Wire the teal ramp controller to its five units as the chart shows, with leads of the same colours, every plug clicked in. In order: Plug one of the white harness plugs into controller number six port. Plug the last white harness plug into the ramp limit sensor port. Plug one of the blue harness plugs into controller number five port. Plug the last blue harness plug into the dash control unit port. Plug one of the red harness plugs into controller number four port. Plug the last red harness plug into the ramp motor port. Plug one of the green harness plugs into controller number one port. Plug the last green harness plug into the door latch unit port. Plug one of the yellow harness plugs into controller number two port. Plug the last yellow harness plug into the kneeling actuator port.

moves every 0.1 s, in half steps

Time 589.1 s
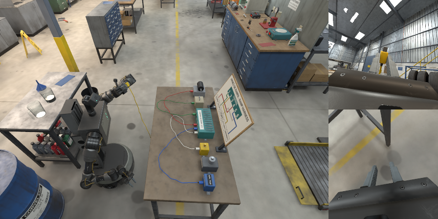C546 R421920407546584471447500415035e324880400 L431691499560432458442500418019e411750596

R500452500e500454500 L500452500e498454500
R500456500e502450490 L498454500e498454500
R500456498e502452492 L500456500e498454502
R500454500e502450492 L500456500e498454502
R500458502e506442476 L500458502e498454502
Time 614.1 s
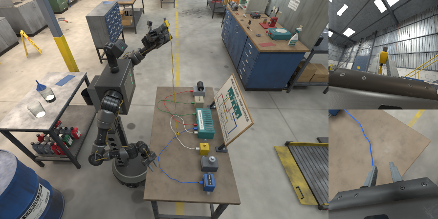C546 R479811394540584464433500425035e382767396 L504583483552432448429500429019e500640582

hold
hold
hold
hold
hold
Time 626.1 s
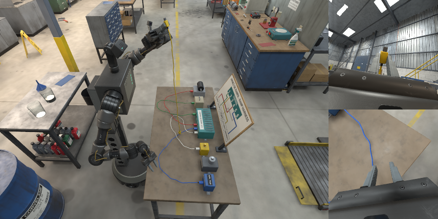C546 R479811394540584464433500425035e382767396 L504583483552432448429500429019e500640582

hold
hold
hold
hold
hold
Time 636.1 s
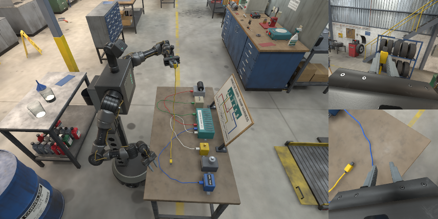C546 R479811394540584464433500425035e382767396 L517653495519482403402506480019e500680623

hold
hold
hold
R504500504500504500500
R508502506502508502500
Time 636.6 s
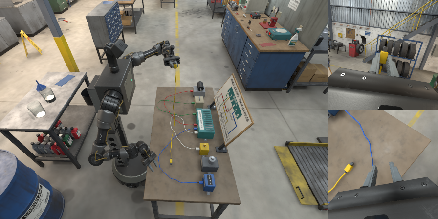C546 R479811394540584464433500426035e383766395 L517653495519482403402506480019e500680623

R518504510504516504500
R526506522506522506500e550548560 L500500502
R536506526506528508500
R540510530510532508500
R540508530510534506500
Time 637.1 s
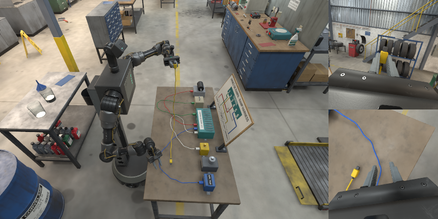C546 R486813399527588462418500442035e397777409 L517653495519482403402506480019e500680623

R540508534510536506500
R540508532512536506500
R540508534512534506500
R542508534512534504500
R542508534512534504500
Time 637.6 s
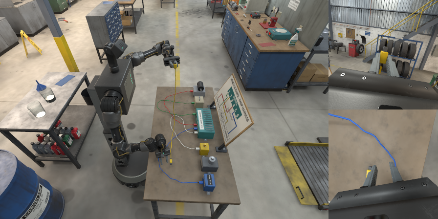C546 R498816408510593466404500472035e417781417 L517653495519482403402506480019e500680623

R540508534512532502500
R538506532510532502500
R532504526510528502500
R528504522508520500500
R520504516504512500500
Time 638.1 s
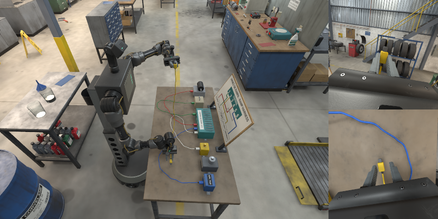C546 R507817416500596473400500498035e432781424 L517653495519482403402506480019e500680623

R514502510502506500500
hold
hold
R500500500
hold
R500502502
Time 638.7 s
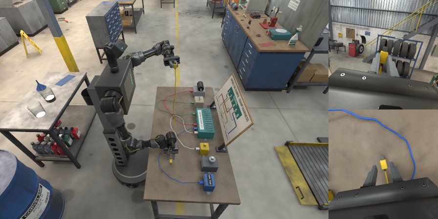C546 R509818417499597474400500501035e434781425 L517653495519482403402506480019e500680623

R500516500500500498500
R500534500
R500540500
R500536500
R500526500
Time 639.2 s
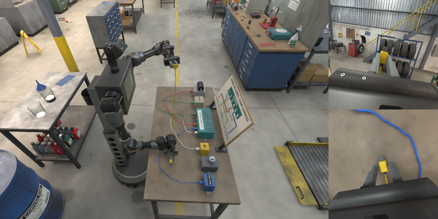C546 R509826417500597474400500501035e433781424 L517653495519482403402506480019e500680623

R500516500
R500508500
hold
hold
R500500500500500500465
hold
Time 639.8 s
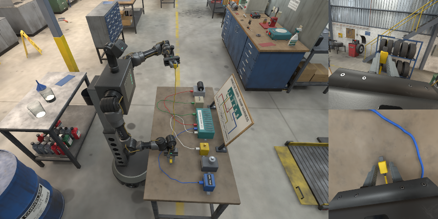C546 R509828417500597474400500501035e432781423 L517653495519482403402506480019e500680623

hold
R500498500
hold
hold
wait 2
R500494500 L502508498500498500500
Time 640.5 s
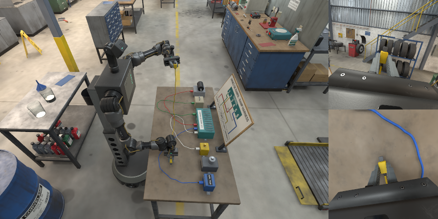C546 R509828417500597474400500501019e432781423 L517653495519482403402506480019e500680623

R502488500500498500500 L506520498500496500500
R504478498500494500500 L510538496502494500500e502514500
R508470498500488500500 L518554494502490500500
R512466498500478500500 L524574492504484502500
R518466496500468500500 L528592492506480504500
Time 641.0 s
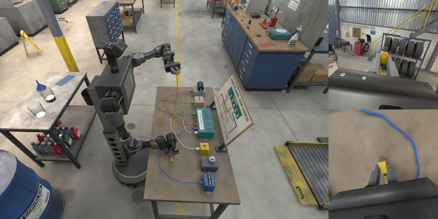C546 R511821417504597474401501488019e433781424 L522668493528485405405506470019e501687622

R526470494500464500500 L532600494506476506500
R530474492500464500500 L534606496508472508500e506566486
R534480492500464500500e522496514 L534608500510470510500e504564482
R536484490500464500500e524500514 L532606506510468510500e502570480
R536488490500462500500e526500510 L532608512510466512500e498576480
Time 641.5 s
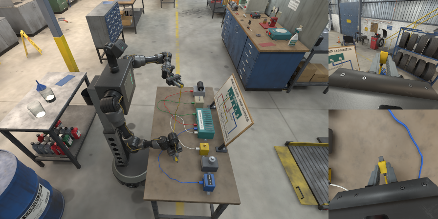C546 R520815414512597477411500455019e438780427 L531696493554495416416502446019e503705618

R540488490498462498500e526492508 L530604514510466514500e494576476
R538492490498464500500e526492506 L530600518510468516500e490576476
R538492490500464500500e528490506 L528598520510468518500e486576476
R538494492500464500500 L526594524510468518500e484574474
R540494492500462498500 L524592526512468518500e482572472
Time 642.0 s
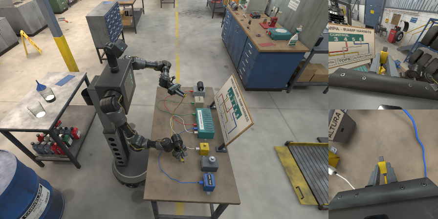C546 R531813412519596482431500427019e446778429 L538723499575513435435497424019e500725612

R538498490500462500500 L524592528512470520500e480568470
R538498490500464500500 L522590528510470520500e480560470
R540496492500464500500 L522588532512470522500
R538498492500462500500 L522588534512472522500
R538500492500464500500 L522584534512474524500
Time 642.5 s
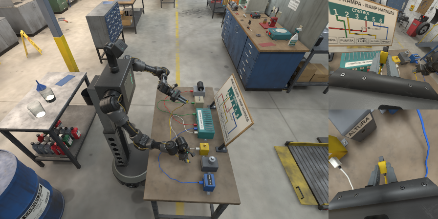C546 R541813409524597490461500408019e455773428 L544747507584535459458495409019e495739605

R538502492500464498500 L518586534512474526500
R538504492500464498500 L516582534512476526500
R538506494500464500500 L516584534512478528500
R538510494500468500500 L516586536512480530500
R536514494500474500500 L516582534512482530500
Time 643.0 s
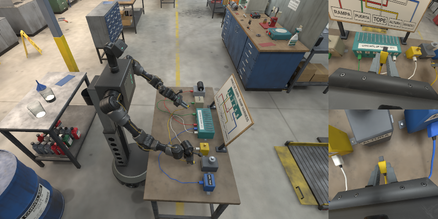C546 R552815407526597498491500400019e464766422 L549771516578560481478498402019e479761595

R530518496500486500500 L516580532512482530500
R524518498 L518582532510484532500
R514514500 L518580530508486532500
R508508498 L514578526506488534500
L516576524506490534500
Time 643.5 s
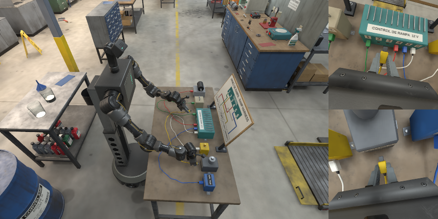C546 R556819407526597499495500400019e469762418 L553793524556583496491501400019e467772577

L516574522504492534500
L518570518502494534500
L520566514502496534500
L520558510500496530500
L520548506498498524500
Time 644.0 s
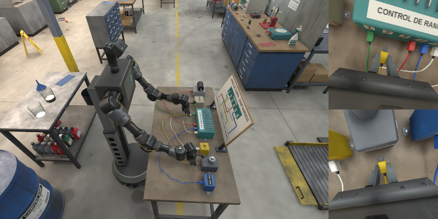C546 R557819407526596499495500400019e469762418 L558811528529596499495500400019e471769561

L520542502
L520534500
L516524500500500500500
L510514500
L506506500
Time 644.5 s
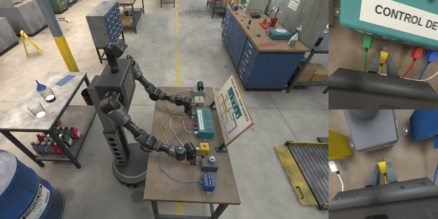C546 R556819407526596499495500400019e469762418 L562818528525597499495500400019e476765558

hold
hold
hold
R508500500500498500500 L508498502
R516498500 L516498502502500498500
R520498498 L518498500
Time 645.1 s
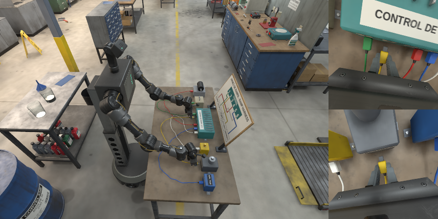C546 R558819407526597499496500400019e470760418 L564818528526597499495500400019e477764558

R518498498 L518498500
R516500498 L516498500
R518498500 L516500500
R522498500 L522498500
R526498500 L526498498
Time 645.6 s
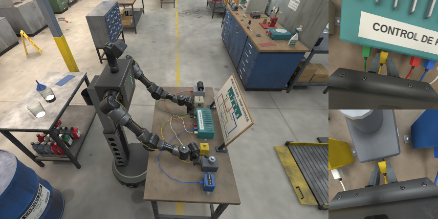C546 R562819406525597499496500400019e475756417 L568818528526597499495501400019e482760556

R532498500 L534500498
R536498500 L536500498
R534498500 L532500498
hold
hold
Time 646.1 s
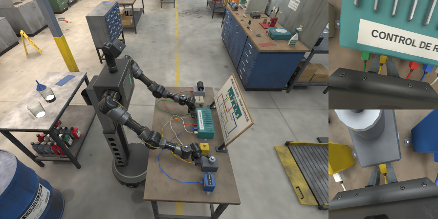C546 R565819406524597499496500400019e480751417 L570818528524597500495501400019e486756555

R510498502 L512500498
R498498502 L496500500
R494498502 L494498500498500496500
L494498500
hold
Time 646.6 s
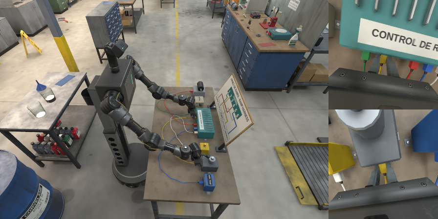C546 R565819406526597499495500400019e476755417 L570818528526596499495500400019e483760556

hold
R498498500500500500500 L498498500 B500500500
hold
hold
hold
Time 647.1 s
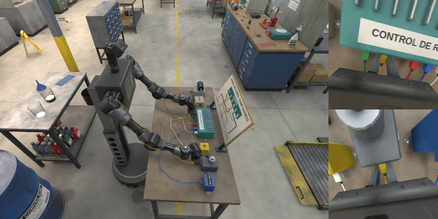C546 R565819406526597499496500400019e476755417 L570818528526596499495500400019e483759556

R498498502500500500516 L498498502500500500516
hold
hold
hold
hold
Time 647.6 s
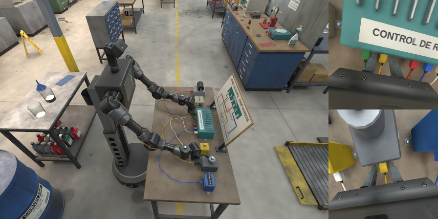C546 R564818406526597499495500400035e476755417 L570818529526596499495500400035e483759556

hold
R500498500 L498496498
R496490500 L494486500
R492478500 L488470500500500498500
R488464502 L478448502500500496500
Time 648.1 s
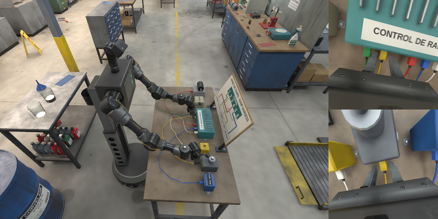C546 R563815406526597499496500400035e475756417 L568813528527596499495500400035e481761557

R480452502500498500535 L464432502500500492535
R468442502 L444424502500500488500
R456438502 L426426502500500488500
R448446502 L418434504500500488500
R450456502 L420446504500500488500
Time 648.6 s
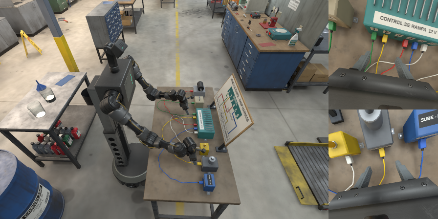C546 R553801407527596499496500400070e472762426 L551795529538593499495500400070e469771564

R458470502 L432458504500500490500
R468478502 L448468502500500494500
R478488502 L468478500500500496500
R486494500 L482488498
L492496500
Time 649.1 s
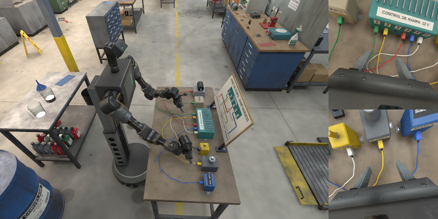C546 R546796407526596499496500400070e471764436 L540788529543590499495501400070e462775571

hold
hold
hold
hold
hold
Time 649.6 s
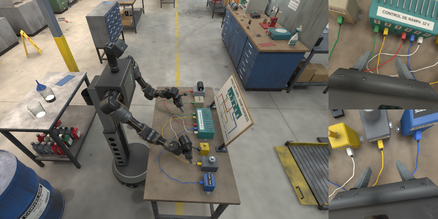C546 R546796407526597499496500400070e471764436 L541788530542591499495501400070e462775571

hold
hold
hold
hold
hold
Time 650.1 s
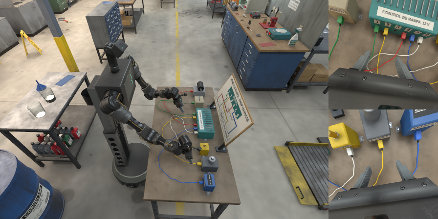C546 R546796407526597499496500400070e471764436 L541788530542591499495501400070e462775571

done
